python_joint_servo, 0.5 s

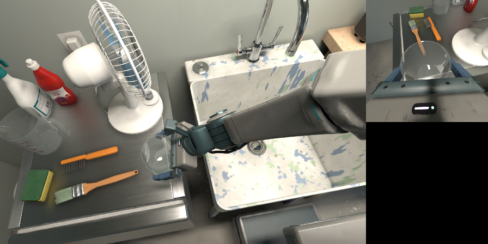R joints -50 37 -3 114 118 30 36, 397 505 968, 11 74 -66, 99 -15 0, 110. Torso joints 577. Camera 192 432 1515, 48 -1 -88, -16 -98 -7
arm.servo_j([-0.870, 0.654, -0.052, 1.990, 2.066, 0.521, 0.625])
arm.gripper.move(0.110)
torso.move(0.577)

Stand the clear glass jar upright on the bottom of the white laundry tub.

arm.servo_j([-0.872, 0.658, -0.053, 1.989, 2.071, 0.522, 0.620])
arm.gripper.move(0.088)
